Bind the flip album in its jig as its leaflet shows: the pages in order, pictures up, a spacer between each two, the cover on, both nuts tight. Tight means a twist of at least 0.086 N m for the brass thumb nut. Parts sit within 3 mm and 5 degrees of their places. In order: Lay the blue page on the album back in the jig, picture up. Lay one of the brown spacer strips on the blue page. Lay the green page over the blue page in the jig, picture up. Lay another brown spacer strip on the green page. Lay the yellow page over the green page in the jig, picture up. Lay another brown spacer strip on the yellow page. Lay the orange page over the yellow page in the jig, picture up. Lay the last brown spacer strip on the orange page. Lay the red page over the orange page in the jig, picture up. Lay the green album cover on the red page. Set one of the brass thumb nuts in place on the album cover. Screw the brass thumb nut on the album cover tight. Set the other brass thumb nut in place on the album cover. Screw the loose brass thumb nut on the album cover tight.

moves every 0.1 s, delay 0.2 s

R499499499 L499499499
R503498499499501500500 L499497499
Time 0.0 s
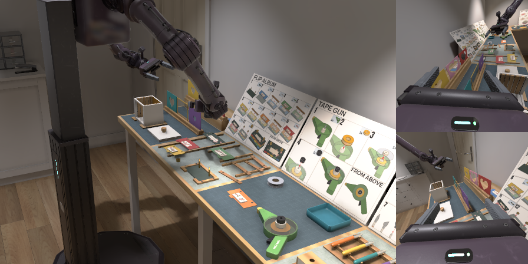C523 R507650681479525594598511519110e489572572 L460645786582517445442529424110e366569779

R509497498496503499500 L499493499
R519494495492506498500 L499485499
R529490490488510497500 L499478499
R533487484485512497500 L499471499
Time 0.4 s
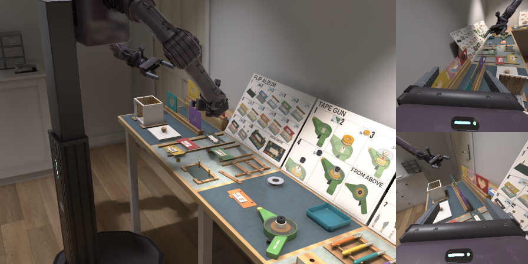C523 R510649681482530594598511515110e489571571 L460643786582518445442528423110e365568780

R534485478482514497500 L499466499
R530484472480515498500 L499462499
R524483466479516499500 L499460499
R517483462479516500500 L499459499
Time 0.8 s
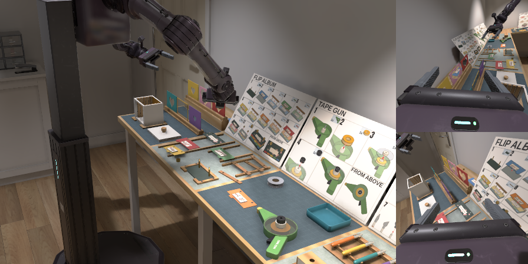C523 R525644673502553585599508493110e490559565 L460629786582518445442529423110e359559782

R511483461480516502500 L499461499
R506485462481514503500 L499469499
R503486466483513503500 L500479500
R501489474487510503500 L500489500
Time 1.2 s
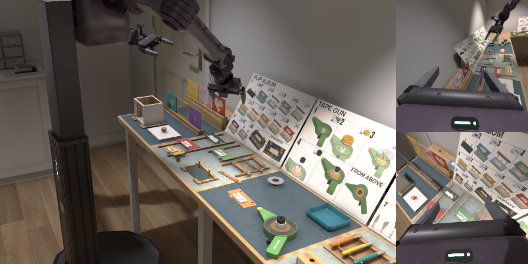C523 R532636656519576562594503467110e488541559 L460612785582518445442529424110e352548782

R500493483492506502500
R500497491496503501500
hold
R499499499 L499499498
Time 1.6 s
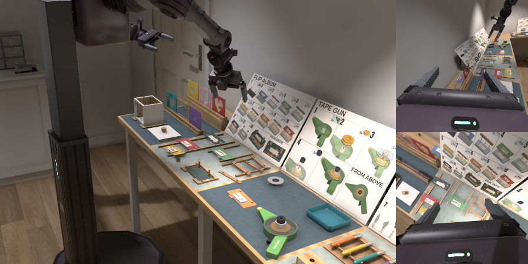C523 R532632646523586545589500455110e486533558 L460608786582518445442528424110e351546781

hold
hold
hold
hold
R498500499 L499499499
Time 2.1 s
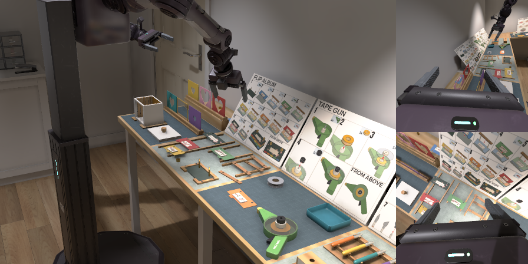C523 R532632646523586545589500455110e486533558 L460608786582517445442529424110e350546781

hold
hold
L498499499
B500500497
B500500490
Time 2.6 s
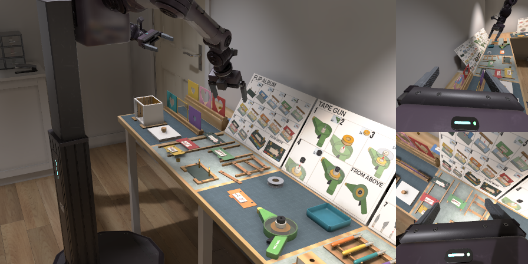C523 R532632646523586545589500455110e486532558 L460608785582517445442529424110e350545781

B500500479
L500499499 B500500468
B500500458
B500500450
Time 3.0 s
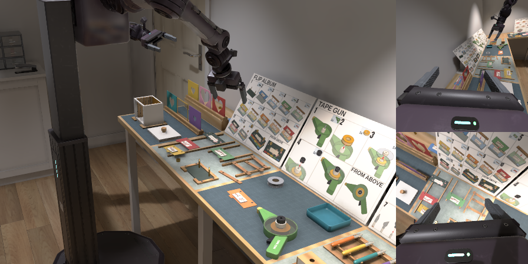C523 R531632640525587543587500451110e483532555 L466608783579517441439528426110e354545783

B500500443
R499499499 B500500436
B500500431
B500500427
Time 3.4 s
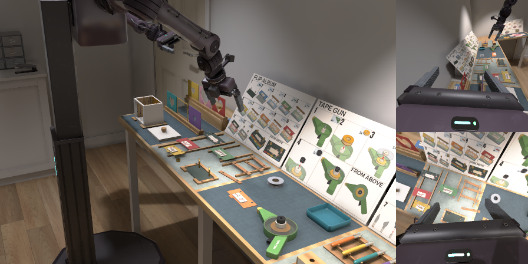C523 R527632619532587539578500437110e466532543 L485608770568517429428529437110e374545788

B500500424
B500500422
B500500423
B500500425
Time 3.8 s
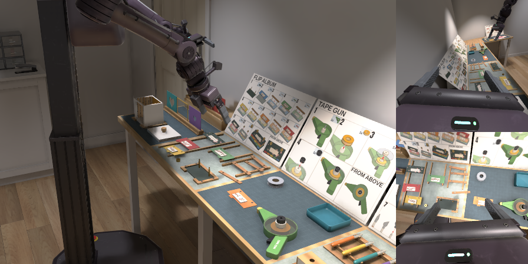C523 R515632590540586531561500421110e439532531 L509608747550517415415529455110e404545790

B500500427
B500500432
B500500438
B500500445
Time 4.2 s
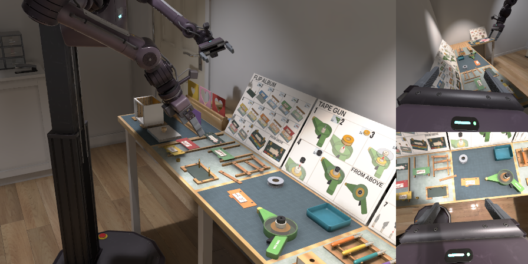C523 R496632565546586521542500409110e408532525 L527608719529518406407529476110e434545785

B500500452
B500500462
B500500471
B500500481
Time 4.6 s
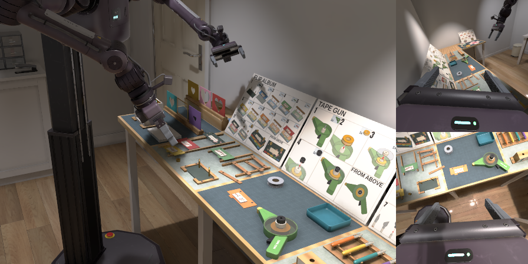C523 R480632551549586513526500404110e385532525 L535608697514518403405529492110e456545777

B500500492
hold
hold
hold
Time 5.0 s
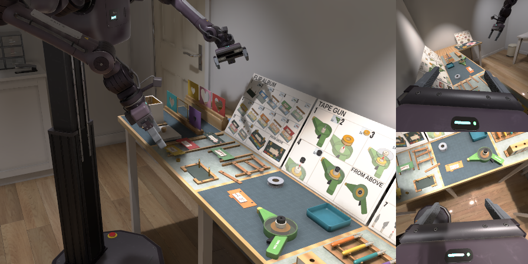C523 R475632547549586511522500402110e377532526 L537608691509518402404529496110e464545773

hold
hold
R499501500 L499500500
R499505500e501508500 L499505500e501507499
R498512500e500514500 L498512500e501514499
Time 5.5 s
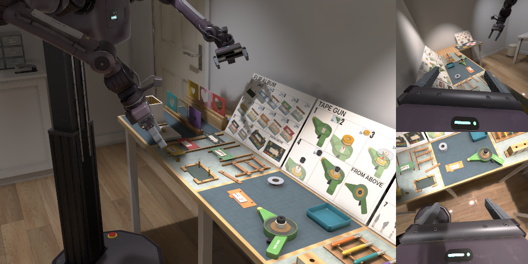C523 R475632547549586511522500402110e377532526 L537608691509517402404529496110e463545773

R499518500e501520500 L498518500e502519499
R499523500e502524499 L499523500e502523499
R498525500e502525499 L500524500e502525498
R499520500e501522500 L499520500e502521499
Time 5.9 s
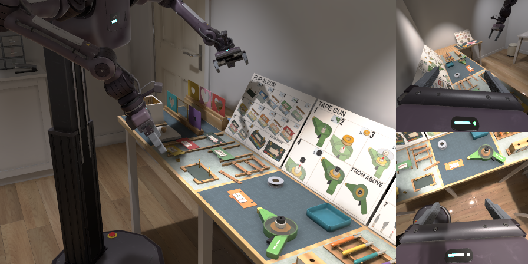C523 R475637547549586511522500402110e377538526 L536614691509518402404528496110e464550773

R500518500e501522500 L498519500e501520499
R498518501e501521500 L499517501e500520500
R499517500e500520500 L499517501e501520500
R498521500e501523500 L499520500e501522499
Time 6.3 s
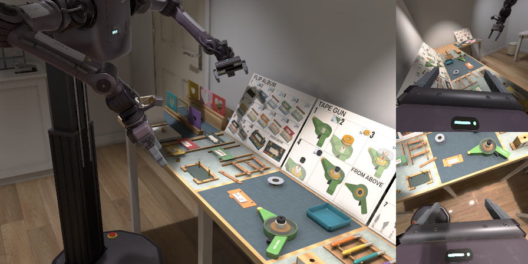C523 R475648547549587511522500402110e378547526 L537624691509517402404529496110e464560773

R499519500e501522500 L499520500e501521499
R500516500e501519500 L499516500e501518500
R499517500e501520500 L499516500e501519500
R498517501e499521500 L499516500e499520500
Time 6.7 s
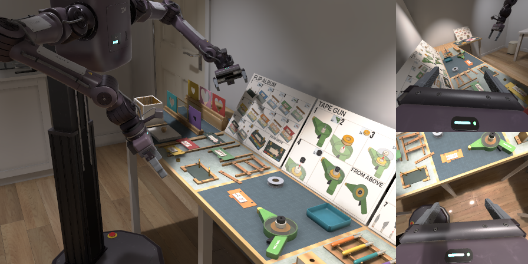C523 R475656547549586511522500402110e378556526 L537633691509517402404528496110e464569773

R499511500e499516500 L498511500e499516501
L498505500
hold
hold
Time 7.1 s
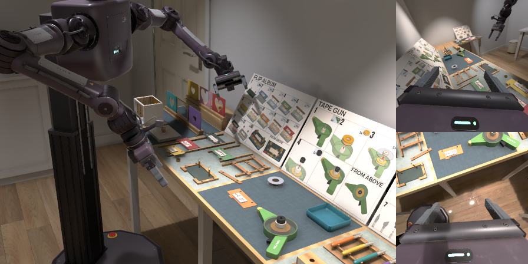C523 R475662547549586511522500402110e377563526 L537639691509517402404529496110e463576773

hold
hold
L499495500
L499489501
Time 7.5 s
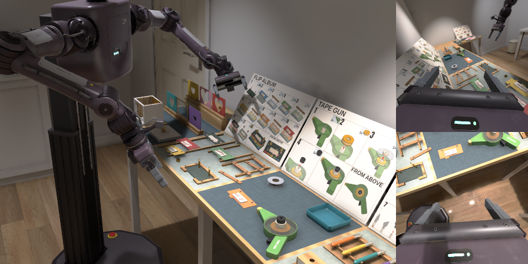C523 R475663547549586511522500402110e377564526 L537639691509518402404529496110e464577773

L499481501
L498474500
L498469500
L499466500
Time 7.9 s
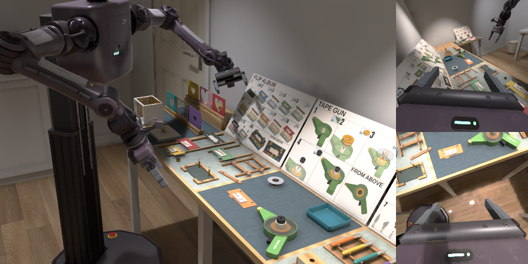C523 R475663547549586511522500402110e377564526 L537633691509517402404529496110e462574774

L499466500
L499469501500498500460
L501476505502493501460
L503486508504487503460
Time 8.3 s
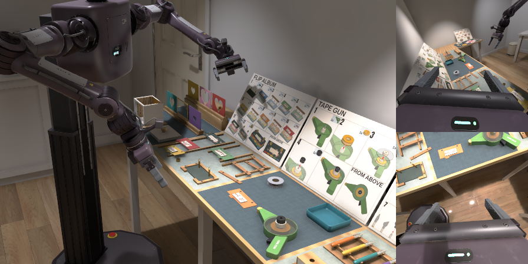C523 R475663547549586511522500402110e377564526 L537619691510518402404528495110e458568776

L505497512505481504500
L506505515506477504460
L506509517507474504460
L506510519507473505470
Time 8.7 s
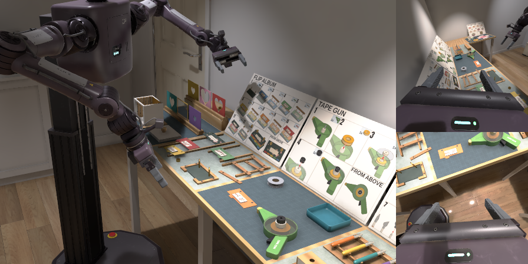C523 R475663547549586511522500402110e377564526 L539615695531525408406525475082e450560778

L505510519507473506500e483489500
L505510519507473506500
L505510520506473507500
L504511521504473508500
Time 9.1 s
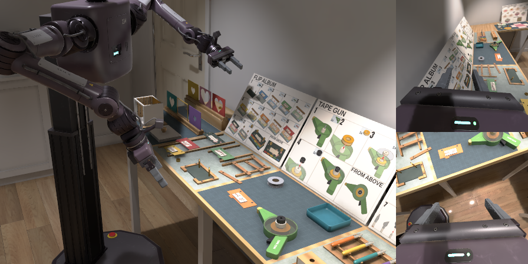C523 R475663547549586511522500402110e377564526 L542619703562538431422522442044e441552779

L504510521503473508500
L503510521503473508500
L502510521503473508500
L501510521502473509500
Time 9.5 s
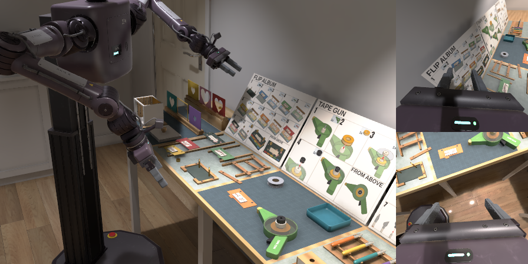C523 R475663547549586511522500402110e377564526 L544624712579550463449518416044e438550779

L501510521501473509500
L500510521500473509500
L500510521499473509500
L500510521497473509500
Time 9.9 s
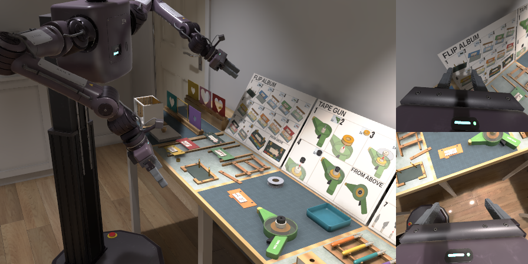C523 R475663547549586511522500402110e377564526 L544629721579561497485516402044e443554779

L499509520496473508500
L498509519497474508500
L498506513498482506500
L498503507499490503500
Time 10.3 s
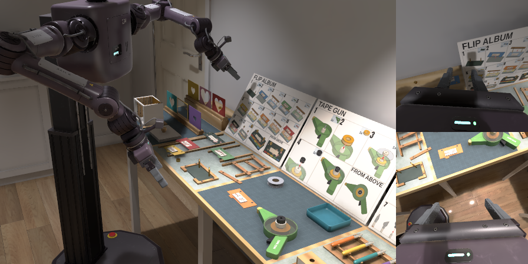C523 R475663547549586511522500402110e377564526 L545633730566571524523511403044e456565777

L497502504500494502500
L497502503499495502500
L498502503499496501500e507501497
L499502503499496501500
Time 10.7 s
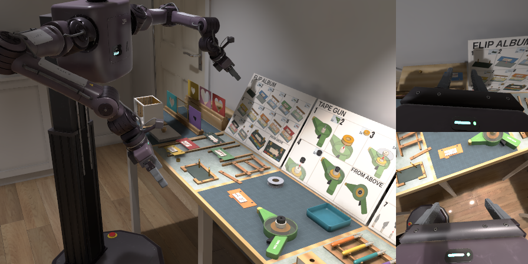C523 R475663547549586511522500402110e377564526 L544634733559574532537511408044e465572773

L499501501499496502500e511495495
L499502501499496502500e511491494
L499500504500495501500
L498501504499495501500e509490495
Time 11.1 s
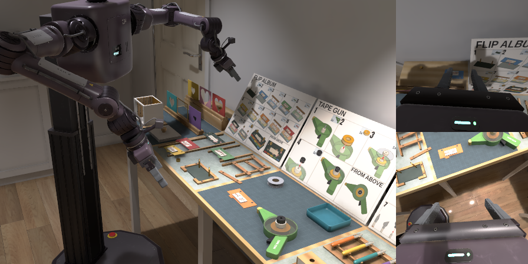C523 R475663547549586511522500402110e377564526 L544636734555576535542511410044e468571772

L498502503499496501500e509484494
L499500504499495501500e510484494
L498503509497488503500e514479489
L497508514495479505500e521473483
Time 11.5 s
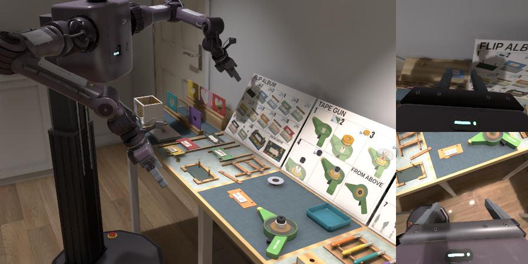C523 R475663547549586511522500402110e377564526 L544636735551577538548510413044e471566770

L497508518493473504500e520476482
L496509517492472504500e516485485
L496508516492473504500e513490487
L496509515492474503500e511494489
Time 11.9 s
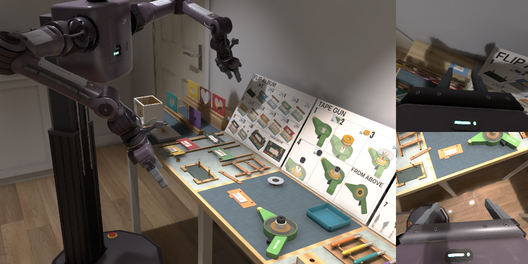C523 R475663547549586511522500402110e377564526 L543640741533584544574507433044e478556764

L497509514491474502500e508497492
L497509514491473502500e508501493
L498508514491473501500
L498509513491474499500
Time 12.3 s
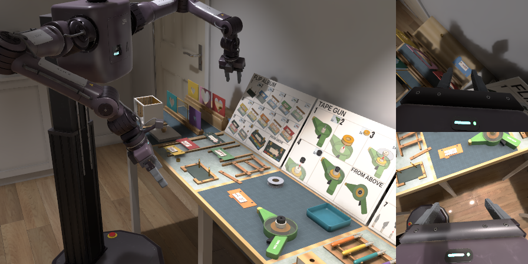C523 R475663547549586511522500402110e377563526 L542644748511590541594504467044e482554761

L499509512492474498500
L499508513492474497500
L499509512492474497500
L499511512492475497500
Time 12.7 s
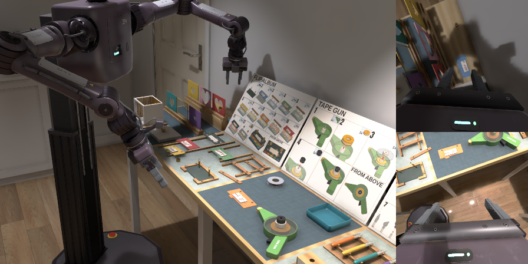C523 R475663547549586511522500402110e377564526 L542648753496595530600501507044e482556760

L500518509493479497500
L500527507495485498500
L500536504497492499500
L499544501499497499500
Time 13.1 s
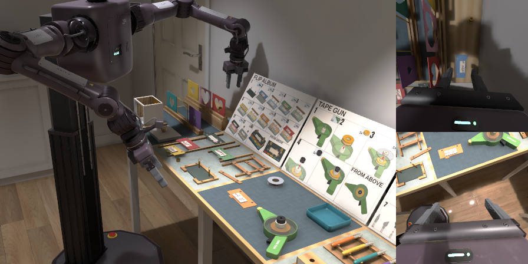C523 R475663547549586511522500402110e377563526 L542654757492598519592500539044e481560762

L499545500
L499542500
L498532499
L498522500
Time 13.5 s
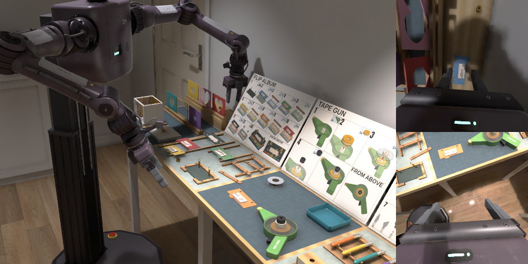C523 R475663547549586511522500402110e377564526 L543675759492598515589500546044e485566759

L499511500
L499504500
L499501500
hold
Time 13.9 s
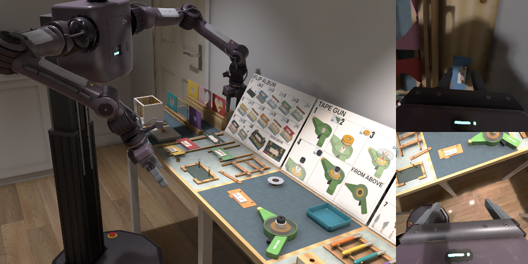C523 R475663547549586511522500402110e377563526 L543683758492598515589500546044e488571756

hold
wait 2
L500502499499500500500
L501507498
L502513497498500499500
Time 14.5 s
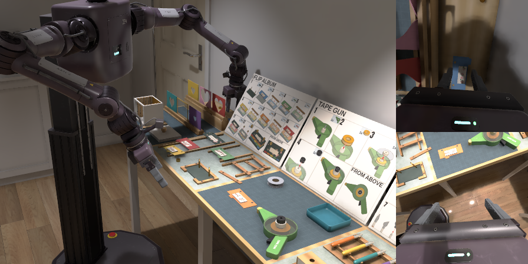C523 R475663547549586511522500402110e377564526 L543684758492599515589500546044e488571756

L503517496497501498500
L502517497
L501516497498500499500
L501512498499500499500e501513495
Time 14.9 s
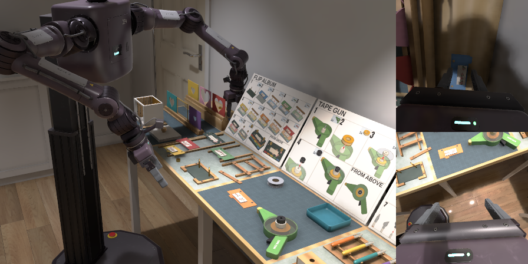C523 R475663547549586511522500402110e377564526 L544690757493599512589500545044e490574754

L499508500e500512497
L498505501
L499502500
hold
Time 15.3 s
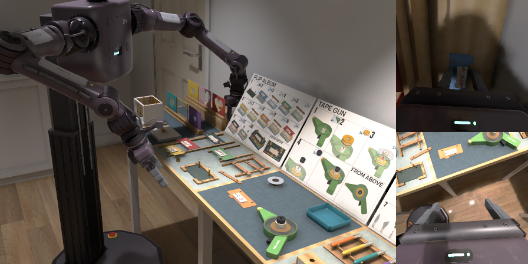C523 R475663547549586511522500402110e377563526 L544696757494599511589500545044e490579752

hold
L499499500500500500479
hold
hold
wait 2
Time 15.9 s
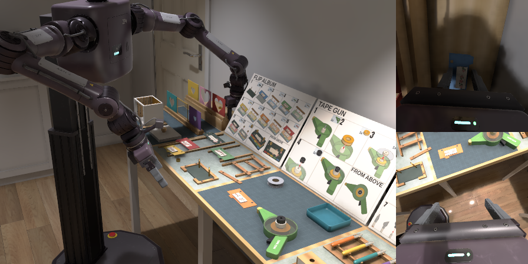C523 R475663547549586511522500402110e377563526 L545696757494599511589500545044e490580751

hold
hold
L498498500500500500497
L498495500
L499489500
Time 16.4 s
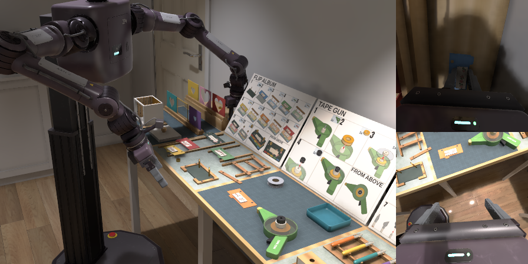C523 R475663547549586511522500402110e377563526 L545696757494599511589500545026e490580751

L500484500
L499481500
L499479500
L499483500
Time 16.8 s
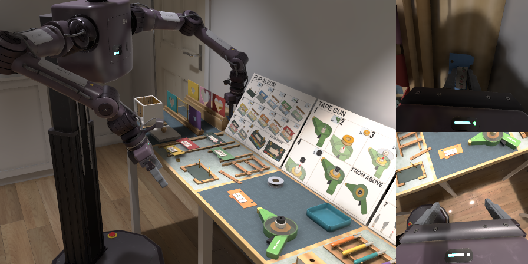C523 R475663547549586511522500402110e377563526 L544691757494599511589500545025e489577753

L499489500
L499494500
hold
hold
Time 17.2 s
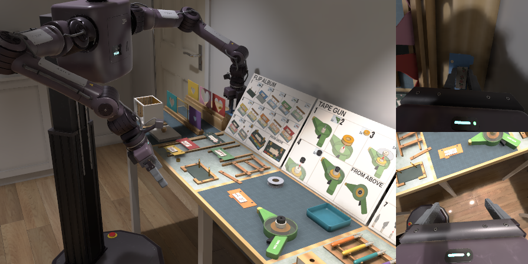C523 R475663547549586511522500402110e377563526 L544685757494599511589500545025e487574756

hold
L498495501500500499500
L499489501501500497500
L499479501502500495500
L499471502503500493500
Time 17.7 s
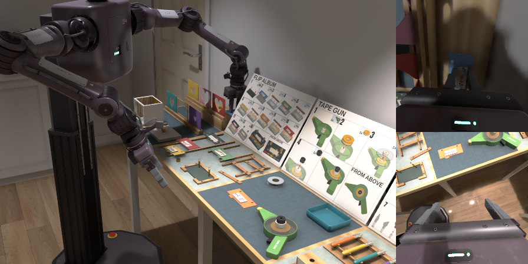C523 R475663547549586511522500402110e377563526 L545684757495599511589500545025e487573757

L499465502504501491500
L499461501505501490500
L499459501505501489500
L498459500506502489500
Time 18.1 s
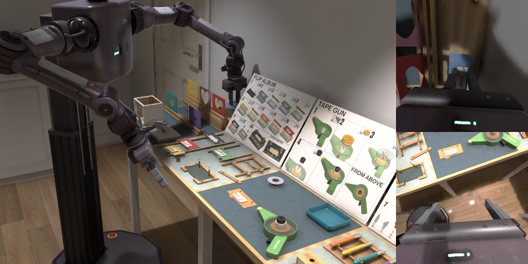C523 R475663547549586511522500402110e377563526 L545672757505599516589488544025e478569765

L495461497506504490500
L491465492506506492500
L483474484506511495500
L475484476506516497500
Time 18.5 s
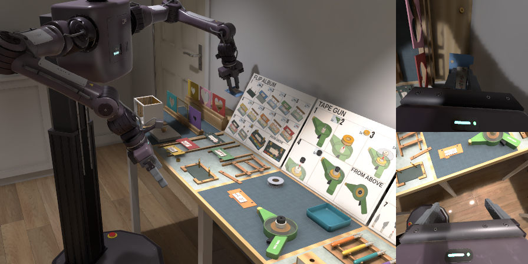C523 R475663547549586511522500402110e377564526 L544655757522595523587470539025e466567773

L468493469506520500500
L465498464506523502500
L467502461506525503500
L471505459506525504500
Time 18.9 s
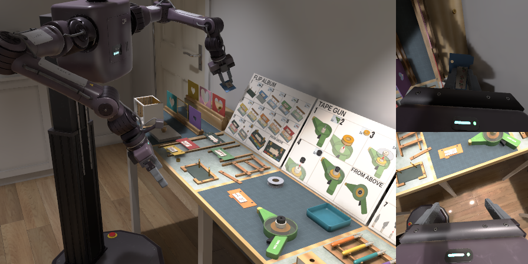C523 R475663547549586511522500402110e377564526 L534647747533591526591463515025e457568777

L476507455505526504500
L480509453504527504500
L482510452504527504500e531496487
L483511451504527504500e536493481
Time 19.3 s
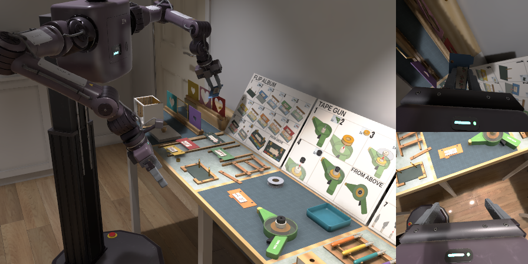C523 R475663547549586511522500402110e377564526 L521648728538590520591468476025e459568776

L484510451504528504500e538495478
L484511451503528504500e538495475
L486511451503528503500e538497471
L489510451504528503500e538498465
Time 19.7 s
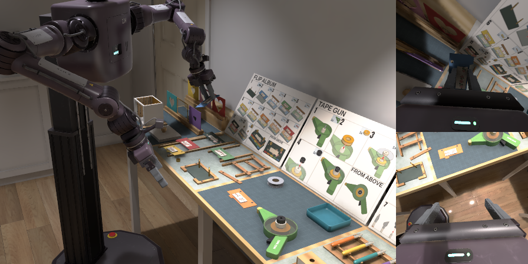C523 R475663547549586511522500402110e377564526 L514653706538592510574476438025e474566768

L490511452504527503500e535501461
L491511452503527503500e531500461
L491510452503528503500
L492509451503528503500
